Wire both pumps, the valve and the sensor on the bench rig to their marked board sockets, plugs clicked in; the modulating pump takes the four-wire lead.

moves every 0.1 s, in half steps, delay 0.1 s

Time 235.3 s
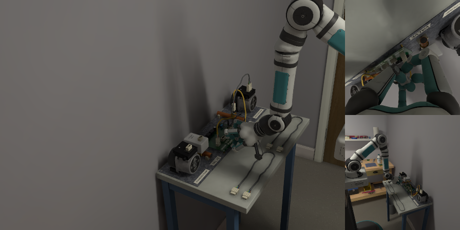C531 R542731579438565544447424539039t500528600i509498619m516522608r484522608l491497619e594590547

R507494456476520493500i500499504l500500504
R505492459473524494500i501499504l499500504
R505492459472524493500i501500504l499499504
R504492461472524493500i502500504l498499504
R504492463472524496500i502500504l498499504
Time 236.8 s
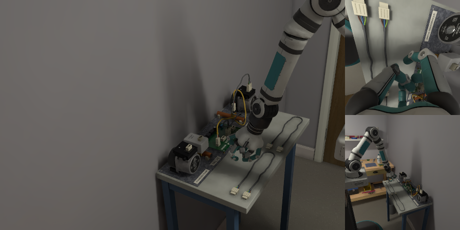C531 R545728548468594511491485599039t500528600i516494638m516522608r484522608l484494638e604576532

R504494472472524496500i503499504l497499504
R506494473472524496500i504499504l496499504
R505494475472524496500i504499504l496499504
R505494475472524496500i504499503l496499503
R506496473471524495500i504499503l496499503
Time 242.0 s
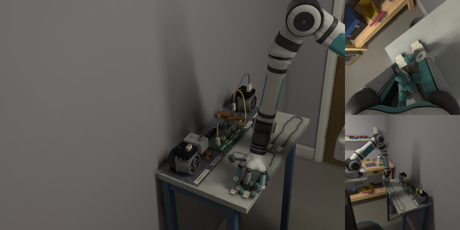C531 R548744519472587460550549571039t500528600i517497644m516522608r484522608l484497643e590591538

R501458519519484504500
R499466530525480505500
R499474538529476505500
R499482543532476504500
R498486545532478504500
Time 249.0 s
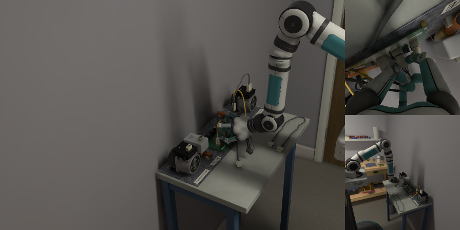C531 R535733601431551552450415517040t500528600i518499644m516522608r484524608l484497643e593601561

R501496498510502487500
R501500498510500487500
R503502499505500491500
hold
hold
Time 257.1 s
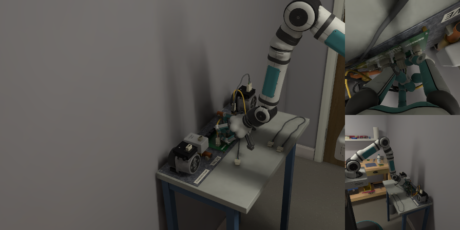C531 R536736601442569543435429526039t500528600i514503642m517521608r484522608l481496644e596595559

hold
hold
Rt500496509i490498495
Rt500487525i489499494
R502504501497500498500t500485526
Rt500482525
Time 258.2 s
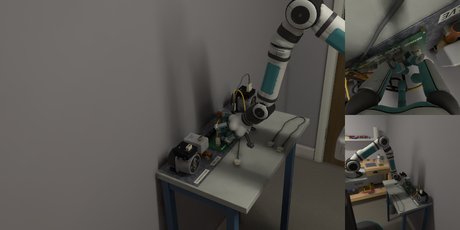C531 R536735600443571541433431528027t500511630i511502641m516520607r482521608l478495646e597593559

hold
Rt500506496i491501495
Rt500513485i490501494
Ri490501493
Ri489499493
Rl513498494
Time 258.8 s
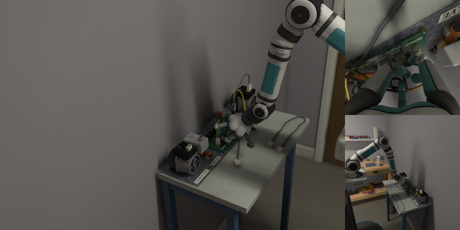C531 R536736600443572540433431528033t500520620i512503641m516521607r483522608l479495645e597594559

hold
hold
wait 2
Rt500506485i506497500l500499500
Ri506496500
Rt500504487i505495500l500499501
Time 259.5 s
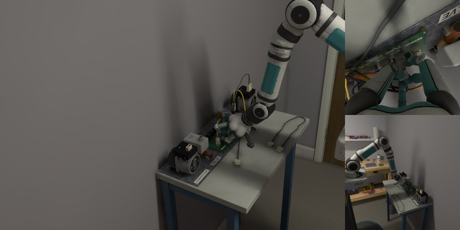C531 R536736600443572540433431529037t500526609i513502640m517521607r483522608l479495645e597594559

Ri506496500l500498501
Ri507498501l500497502
Ri505500501
Rl499496501
hold
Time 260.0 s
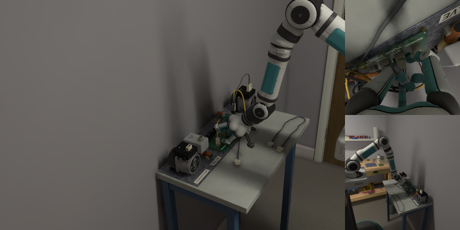C531 R536736600443572541433431529039t500528600i522498641m517521607r483522608l479494647e597594559

Rl499499499
Rt500500499l500502498
hold
Rt500501500l501502499
Rt500500501l501502500
R499494502498504503500l501503501
R496484503497506510500l502504501
R492480507498510512500l503504500
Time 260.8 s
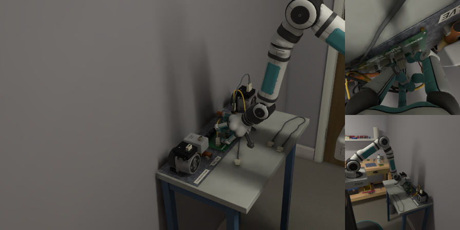C531 R536736600443571541434431530039t500528600i522498641m517521607r484522608l478494646e597594559

R492476509498512515500l504505499
R491476509497510517500l504506497
R492480507498508515500t500500499l503508496
R494486506500504509500l500509497
Rl498506497
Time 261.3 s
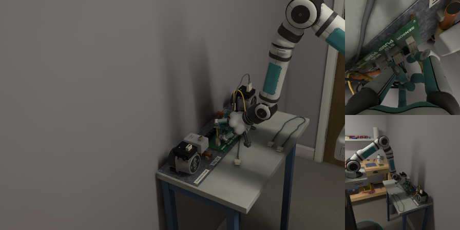C531 R534732602438565544446424536037t500528600i522498641m516521607r484521608l479496646e597593559

Ri497499502l498497501
R502496501i495499501l499494502
Ri495499501l500493503
Ri496499502
Ri494499500l502498501
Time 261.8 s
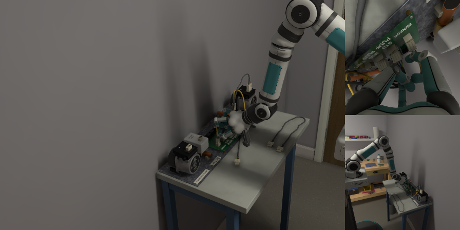C531 R534731602437564544448423537038t500528600i518497642m516521608r484521607l479496646e598593559

Ri493500500l504500500
Ri493501500l507500500
Ri493501500l507499500
Ri494502499l508498500
Ri493501499l509498498
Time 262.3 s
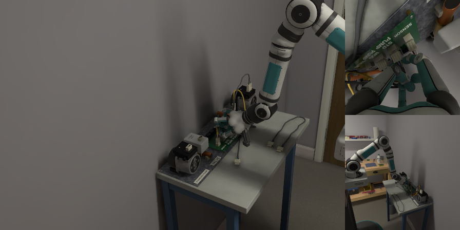C531 R534731602437564544448423537038t500528599i511497644m516521608r484521607l481495648e598593559

Ri493501499l510498496
Ri493501499l508497496
Ri493501499l504495497
Ri493500499l501493498
Rl499492499
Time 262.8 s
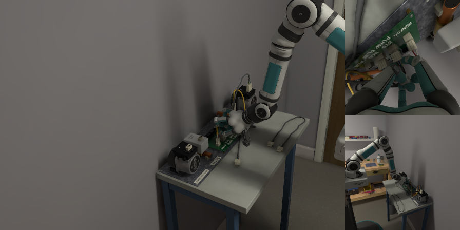C531 R534730602437564544448423537038t500528600i509498646m516521608r484521607l483495647e598593559

hold
hold
hold
hold
hold
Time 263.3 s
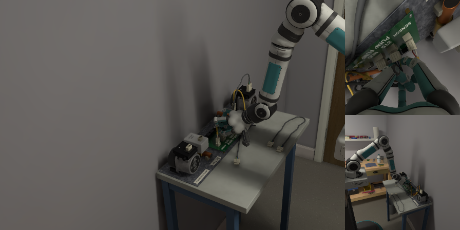C531 R533730602437564544448423536038t500528599i505498646m516521608r484521608l480493647e598593559

R503504495507500495500
R500506491515500490500
R501508489517500486500
R504510489517500486500
R506516490
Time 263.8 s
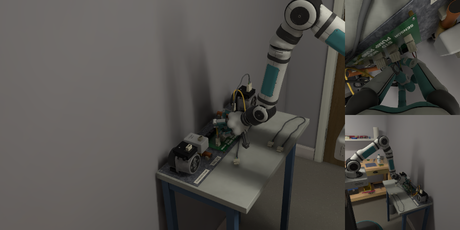C531 R533731601440563550444423529038t500528600i504499646m515522608r483521608l480493647e595594556

R507522495
R509524496
R509524496i505495501l505498500
R507528495i504491501l509495500
R507532495i503488501l510492500
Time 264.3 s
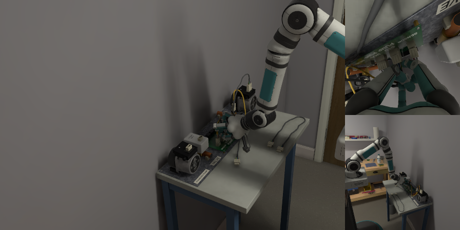C531 R534733600442562553442423525039t500528599i504505644m516522608r483522608l479499646e593596555

R505528496497500496500i505488503l510492500
Ri509486506l507491501
R504516497i511486508l505490502
R501504498
R500496500
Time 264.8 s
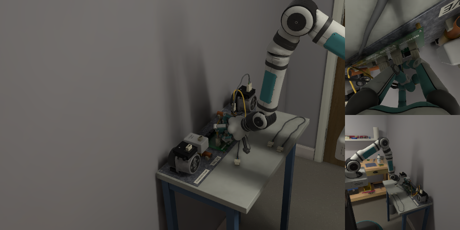C531 R534734600442561554442423525040t500528600i506507641m516524609r484522608l482505646e592597555

R499490502i502489504l499488500
R499488502i501488503l497488500
R499488502i501488503l497488500
R502492501i501489502l498488499
Ri500494502l503490498
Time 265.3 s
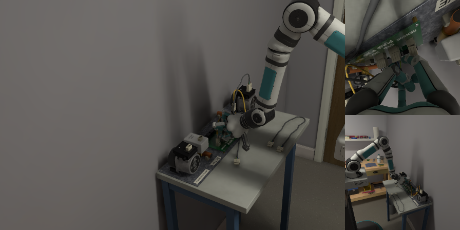C531 R533732600443563553441424526037t500528599i510494647m516522608r484520607l479494648e594594554

Ri499501500l506495497
hold
hold
hold
hold
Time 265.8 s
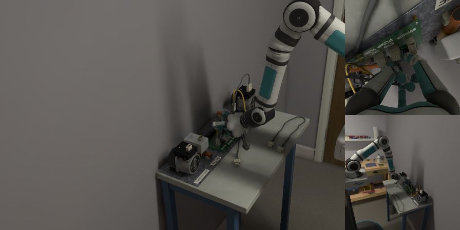C531 R533731600443563553441424526038t500528600i512491650m516522608r484520607l480489647e594594554

R503498499
R511494492493504501500i498510497l504509500
R520490484484508500500i498512496l503512500
R521488482476514498500i498512496l503512500
R518488485470518497500i498501498l504506499
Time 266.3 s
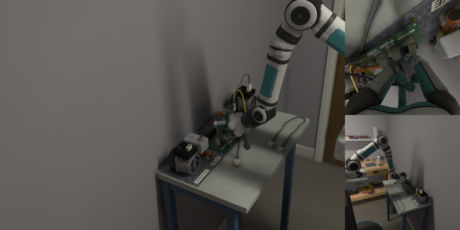C531 R535731599445566551441426532038t500528599i511499647m516522608r484521608l481495647e596591553

R514490487468518496500i499496500l501497500
R508494493479512497500i499494501l500494500
Rl499494500
R502498501500500500500
hold
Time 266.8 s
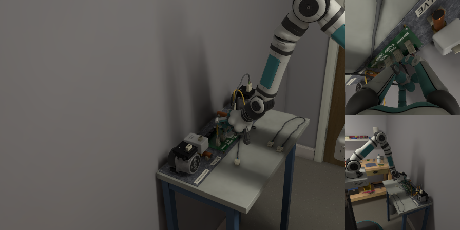C531 R538729595452577543445436553038t500528600i509498646m516522608r484522608l483496647e600586552

R503498499500500500500
R506496497491506500500
R511492492479514497500
R515488490472518496500
R514490487470520497500
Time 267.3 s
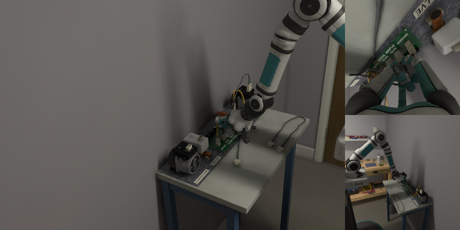C531 R539729594455580539447440560038t500528599i509497647m516522608r484522608l483495647e602584552

R512492486470520497500
R509492484471520495500
R510494483472520493500
R510496483471518495500
R509494484471518495500
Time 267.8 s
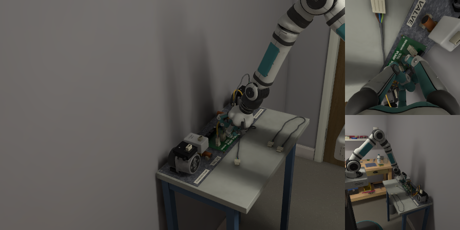C531 R542727590465591523459463583038t500528600i509497647m516522608r484522608l483495647e606580551

R509494484470520492500
R507496483471520491500
R506496485471518491500
R506496485471518491500
R509496484471518491500
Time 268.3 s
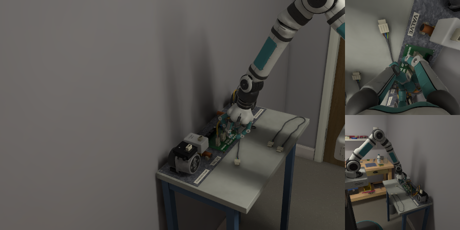C531 R543726584474596503474490596038t500528599i509497647m516522608r484522608l483495647e607580553

R507498483471518491500
R507500483472518489500
R506500485472518489500
R506500485472518489500
R506504485473516487500
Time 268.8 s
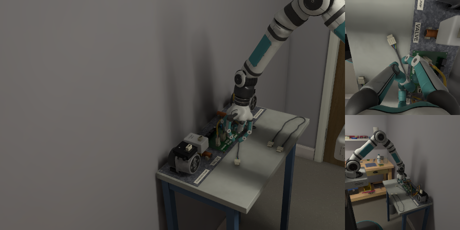C531 R545726579482596481492518598038t500528600i509497647m516522608r484522608l483495647e606583557

R505506487471516486500
R506508490471516486500
R506512490472516484500
R505516491479512488500
R504520497488506493500
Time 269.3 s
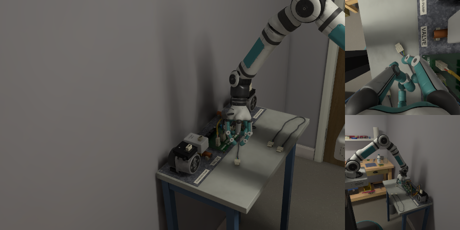C531 R546728575490590458511543590038t500528599i509497647m516522608r484522608l483495647e602591564

R503514499494504499500
R503506499497502501500
hold
hold
R502500501500500500500
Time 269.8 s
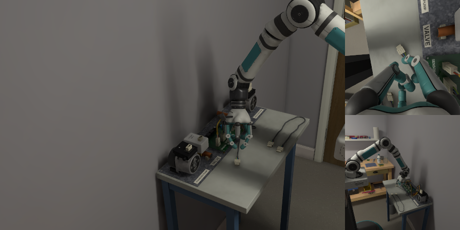C531 R546732574491588452515548586038t500528600i509497647m516522608r484522608l483495647e601595566

hold
hold
Ri505498500l495498500
Ri506498501l494498500
Ri506498500
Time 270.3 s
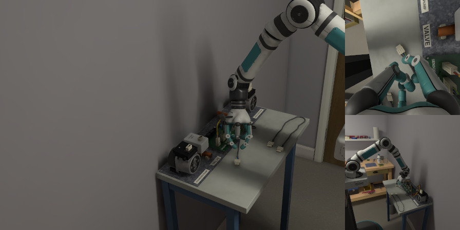C531 R546732574491588452515548586038t500528599i511497646m516522608r484522608l481494647e601596566

Ri506498500
Ri506498500
Ri506498500
Ri506498500
hold
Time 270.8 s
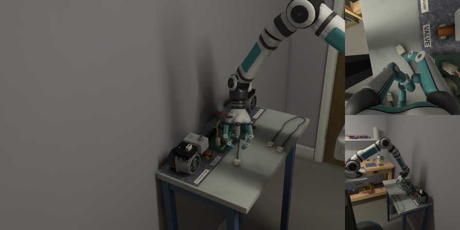C531 R546732574491588452515548586038t500528600i519494646m516522608r484522608l477493647e601596566

Ri503499500
hold
hold
R500512484
R496528470
R495540468503500499500
